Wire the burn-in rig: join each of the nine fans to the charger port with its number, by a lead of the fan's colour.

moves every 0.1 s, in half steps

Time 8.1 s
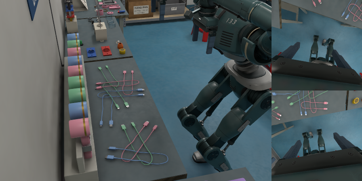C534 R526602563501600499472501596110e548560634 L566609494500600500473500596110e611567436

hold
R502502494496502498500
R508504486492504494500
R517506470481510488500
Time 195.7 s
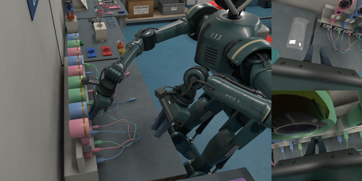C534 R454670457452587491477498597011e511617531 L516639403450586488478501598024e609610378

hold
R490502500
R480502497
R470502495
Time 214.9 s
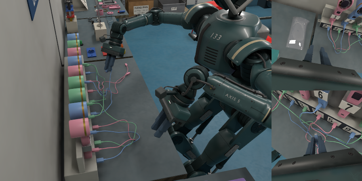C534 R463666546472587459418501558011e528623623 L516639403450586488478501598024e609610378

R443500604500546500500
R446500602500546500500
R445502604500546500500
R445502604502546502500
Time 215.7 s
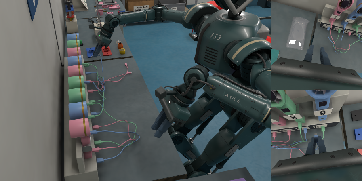C534 R441667587453587485469500595011e535620629 L516639403450586488478501598024e609610378

R469520544502522502500
R479528518502512502500
R489522504
hold
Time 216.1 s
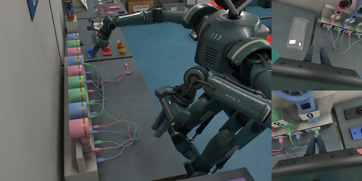C534 R437671591451586489477499597011e533621628 L516639403450586488478501598024e610610378

hold
hold
hold
hold
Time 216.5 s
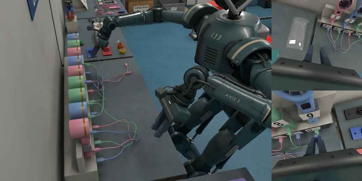C534 R437671591451586489477499597011e533621628 L516639403450586488478501598024e609610378

hold
hold
hold
R486496499
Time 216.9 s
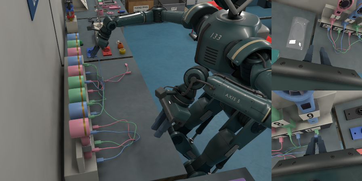C534 R437671591451586489477499597011e533621628 L516639403450586488478501598024e609610378

R470494495
R461492491500500498500
R461494491
R470494495
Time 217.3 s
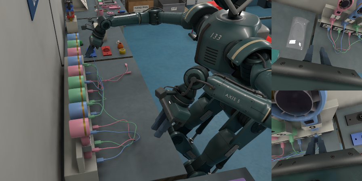C534 R430670589452587489477499597011e527623623 L516639403450586488478501598024e609610378

R480498497
R484500498
R482500496
R479500495
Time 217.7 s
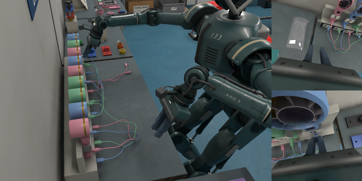C534 R427669589452587490477499597011e524623620 L517639403450586488478501598024e609610378

R473502494
R474502496
R482502498
R494500501
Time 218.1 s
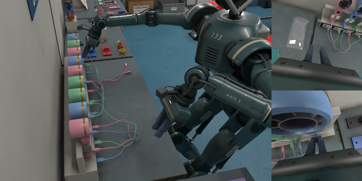C534 R426669588453588490477499597011e523623618 L517639403450586488478501598024e609610378

R503500503
R505500503
hold
hold
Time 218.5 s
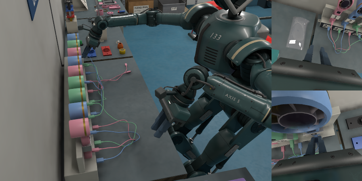C534 R426670588451587489477499597011e524623619 L516639403450586488478501598024e609610378

hold
hold
hold
hold
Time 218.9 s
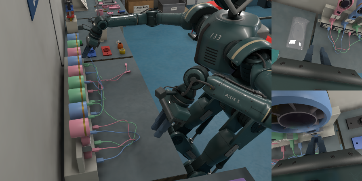C534 R426670588451587489477499597011e524623619 L516639403450586488478501598024e609610378

hold
hold
R505500503
hold
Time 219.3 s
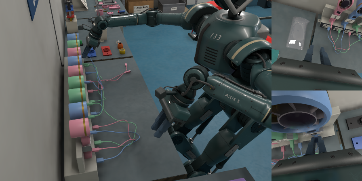C534 R426670588451586489477499597011e524623619 L516639403450586488478501598024e609610378

hold
hold
hold
hold
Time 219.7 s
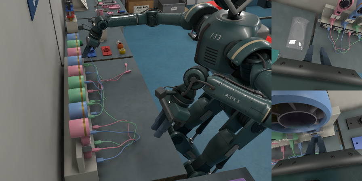C534 R426670588451586489477499597011e524623619 L516639403450586488478501598024e609610378

hold
hold
hold
hold
R505500503500500498512
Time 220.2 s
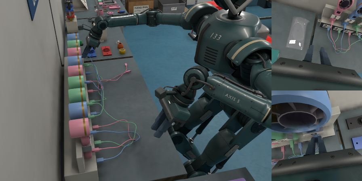C534 R426670588451586489477499597012e524623619 L516639403450586488478501598024e609610378

hold
hold
hold
R506492501500502500500
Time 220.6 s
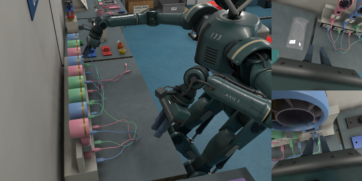C534 R427669589452587489477499597023e524623620 L516639403450586488478501598024e609610378

R519476504500506500500
R539466509500518500500
R557470513498532500503
R570484518498544500500
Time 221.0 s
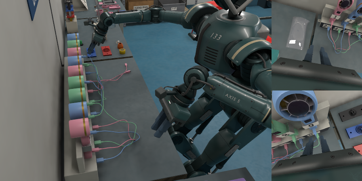C534 R436664591450587497493499600026e529621625 L516639403450586488478501598024e609610378

R579494522500554500500
R585500522500560498500e535484528
R587502522500562498500e530484523
R589500524500562500500
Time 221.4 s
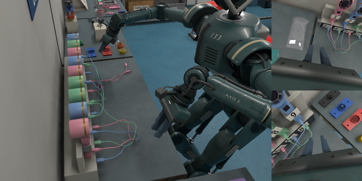C534 R453663596453586520535498594026e537618631 L516639403450586488478501598024e609610378

R591500525500562500500
R591502523498562498500
R593504523498564498500
R587510522500564498500
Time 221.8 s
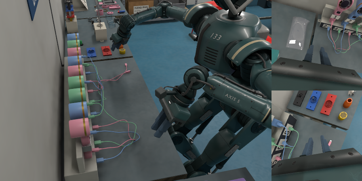C534 R472663601466586538572498569026e542616634 L516639403450586488478501598024e609610378

R578524518500564498500
R560548514500560498500
R543572510500558498500
R527578506500550498500
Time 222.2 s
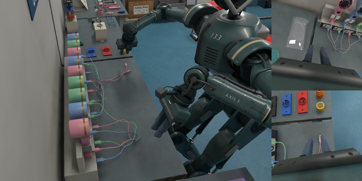C534 R484674603485585550594497533026e541619634 L516639403450586488478501598024e609610378

R514566501500538500500
R506540501500524500500
R504518501
hold
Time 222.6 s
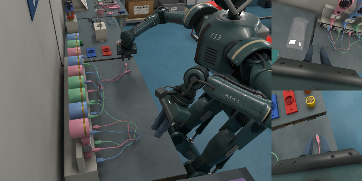C534 R485681604493585552598497519026e538624631 L516639403450586488478501598024e609610378

hold
hold
R498514500
R498526500500502500500e495500497
R500534500500504500500
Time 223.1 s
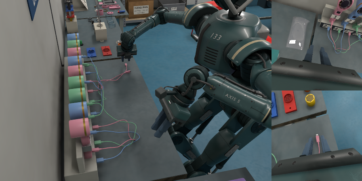C534 R485683604493585552598497519026e538624631 L516639403450586488478501598024e609610378

R500534502500506502500
R500534502
R500530500498504500500
R500518500
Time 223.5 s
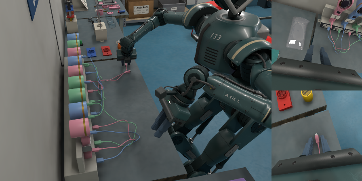C534 R485690604494585552599497516026e537626630 L516639403450586488478501598024e609610378

hold
hold
R500504500500500500474
hold
hold
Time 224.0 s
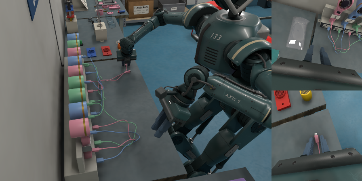C534 R485691604494585552599497515018e537626630 L516639403450586488478501598024e609610378

hold
hold
hold
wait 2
R500484500500490500500
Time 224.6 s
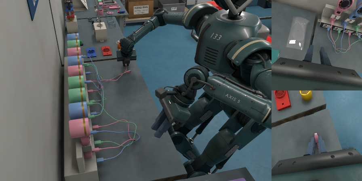C534 R485691604494585552599497515011e537626630 L516639403450586488478501598024e609610378

R498462498500480500500
R497434493500468500500
R497420487500460500500
R487422475500452500500
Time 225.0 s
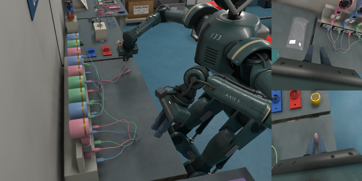C534 R485679602484586549594497535011e541621633 L516639403450586488478501598024e609610378

R474436459500446500500
R460460442500444500500
R451482429500442500500
R446496422500442500500
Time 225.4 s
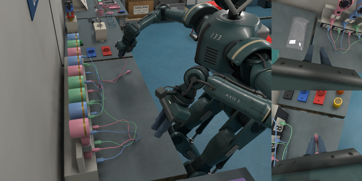C534 R477670591467586539573497569011e538620632 L516639403450586488478501598024e609610378

R445500418500442500500
R443502417500444500500e462506471
R445502416500444502500e465506472
R447500416500442502500
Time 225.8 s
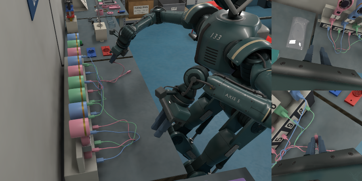C534 R466670574455586522539497592011e531622626 L516639403450586488478501598024e609610378

R447500416500442500500
R447500418500442500500
R449500419498444502500
R456500431498448502500
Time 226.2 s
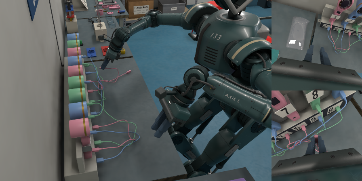C534 R455671557450587501499498600011e524625619 L516639403450586488478501598024e609610378

R465498445500456502500
R470498462500472500500
R473500473500488498500
R483500486
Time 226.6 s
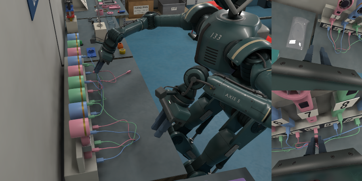C534 R448671548452587490477499597011e520626613 L516639403450586488478501598024e610610378

hold
hold
hold
hold
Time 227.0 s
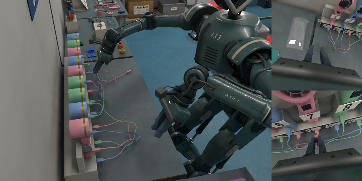C534 R447671547452587490477499597011e519626613 L516639403450586488478501598024e610610378

R486498499
R470496495
R461494491
R461494491
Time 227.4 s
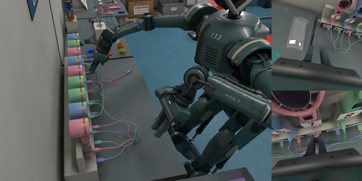C534 R441670546452587490477499597011e517626609 L516639403450586488478501598024e610610378

R468494495e486490482
R479496495500500502500e489490487
R484500496e494500490
R484502496e492502488
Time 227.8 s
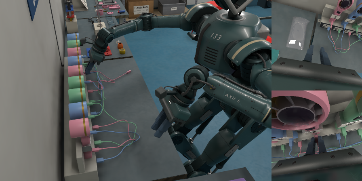C534 R437669545452587490477499597011e514625606 L516639403450586488478501598024e609610378

R479500495
R472500496
R474500496
R482500498
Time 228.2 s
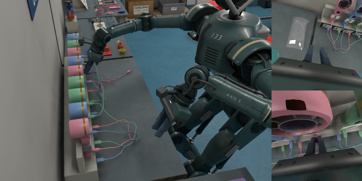C534 R436669545454588490477499597011e513625604 L517639403450586488478501598024e609610378

R492500500
R503500503
R505500503
hold
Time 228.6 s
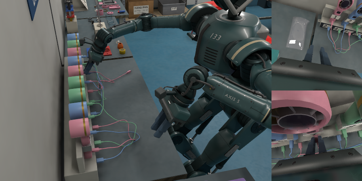C534 R436669545451587489477499597011e514625606 L516639403450586488478501598024e609610378

R504500501
hold
R504500501500500498512
hold
hold
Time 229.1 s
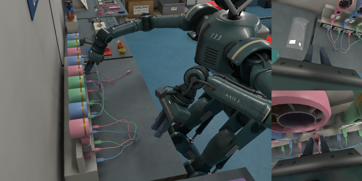C534 R436669545452587490477499597023e514625606 L516639403450586488478501598024e609610378

hold
R502498500
R510484502
R518468500500500502504
R527464473
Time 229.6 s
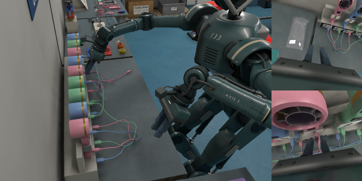C534 R438666545451587490477499597024e515624607 L516639403450586488478501598024e609610378

R532470442
R529486416
R524498413
R516506430
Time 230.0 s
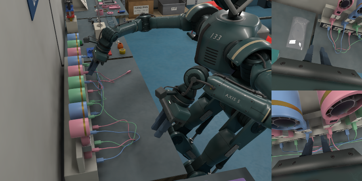C534 R444663530451587490477498597027e511624599 L516639403450586488478501598024e609610378

R511504451e485500466
R506502475e492496482
R502500490e497494495
Re500500500
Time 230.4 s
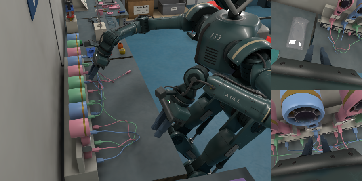C534 R446663524451586490477498597027e509624595 L516639403450586488478501598024e609610378

hold
hold
R490514498
R481526496
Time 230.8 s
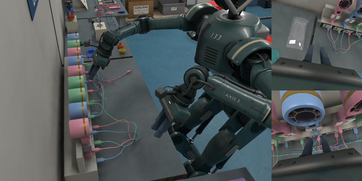C534 R445664524451586490477498597027e509624595 L516639403450586488478501598024e609610378

R477532495
R480526497
R488516497
hold
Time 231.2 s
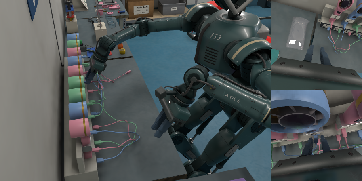C534 R441669523451587490477498597027e508627592 L516639403450586488478501598024e609610378

hold
R500500500500502498473
hold
R500500500500500500500
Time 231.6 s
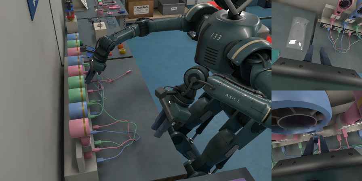C534 R441669523452587490477498597016e508627591 L516639403450586488478501598024e609610378

hold
hold
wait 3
R494500499
R488500497500500498500
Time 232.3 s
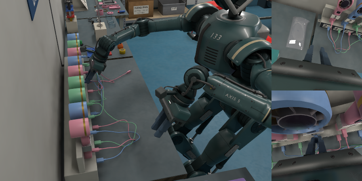C534 R441669523452587490477498597011e508627591 L516639403450586488478501598024e609610378

R482500496
R479500495
hold
hold
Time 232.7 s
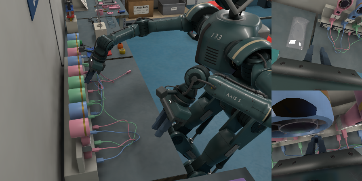C534 R441669523454588491477498597011e507626590 L517639403450586488478501598024e609610378

R492502498
R502502500
R504502501
hold
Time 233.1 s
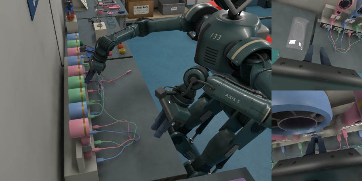C534 R441669523452587490477498597011e508627591 L516639403450586488478501598024e609610378

hold
R504500501500500498512
hold
hold
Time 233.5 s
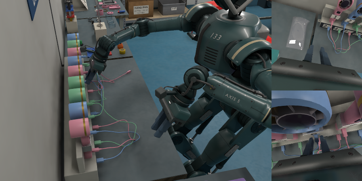C534 R441669523452587490477498597023e508627591 L516639403450586488478501598024e609610378

hold
R500498500
R512484501500494500500
R523470505500484500505
R532468520500470500500
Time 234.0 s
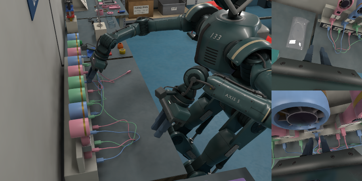C534 R444666523453587488472498596028e509626594 L516639403450586488478501598024e609610378

R536478531500458500500
R534490532500448500500e530486566
R528496529500444500500
R526498529500442500500
